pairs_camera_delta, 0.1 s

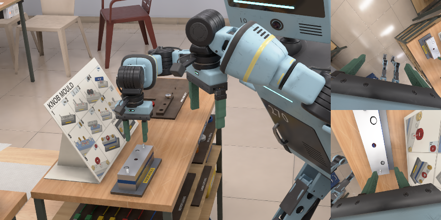R -93 88 1774, 6 91 41, -97 -4 23, 46. L 98 8 1297, 5 91 42, -43 -36 83, 110. Base. Camera 920, -5 -91 -42

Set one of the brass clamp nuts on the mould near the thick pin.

R: position x=+1 y=-23 z=+49 rotation rx=-0.1 ry=-1.8 rz=-0.8 | L: position x=+0 y=+0 z=+0 | base forward=+0 left=+0 turn_left=+0.0
